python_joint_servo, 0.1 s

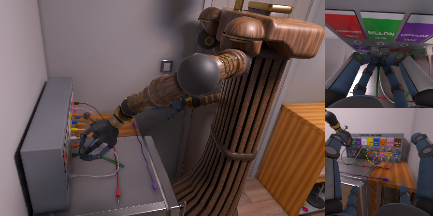R joints 5 -59 10 126 134 -52 4, 318 -180 155, 88 45 17, 44 -59 -68, 195, tips 0 -110 179, 109 0 179, 0 109 179, -109 0 179. L joints 60 100 -126 125 25 -60 -114, 691 380 172, 66 20 -73, 69 -54 48, 9, tips 0 12 176, 11 -1 175, 5 -16 178, -16 5 178. Torso joints 443. Base. Camera 485 1170 810, -11 -88 -45, -99 7 10
right.servo_j([0.086, -1.033, 0.171, 2.192, 2.340, -0.903, 0.062])
right.gripper.move(0.195)
right.move_thumb(0.000, -0.110, 0.179)
right.move_index(0.109, 0.000, 0.179)
right.move_middle(0.000, 0.109, 0.179)
right.move_ring(-0.109, 0.000, 0.179)
left.servo_j([1.048, 1.748, -2.201, 2.180, 0.441, -1.055, -1.998])
left.gripper.move(0.009)
left.move_thumb(0.000, 0.012, 0.176)
left.move_index(0.011, -0.001, 0.175)
left.move_middle(0.005, -0.016, 0.178)
left.move_ring(-0.016, 0.005, 0.178)
torso.move(0.443)
base.move(0.000, 0.000, 0.000)

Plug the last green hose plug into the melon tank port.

left.servo_j([1.049, 1.751, -2.199, 2.176, 0.454, -1.043, -2.003])
left.gripper.move(0.000)
left.move_thumb(0.000, 0.011, 0.176)
left.move_index(0.010, 0.000, 0.174)
left.move_middle(0.000, -0.009, 0.175)
left.move_ring(-0.009, 0.000, 0.174)
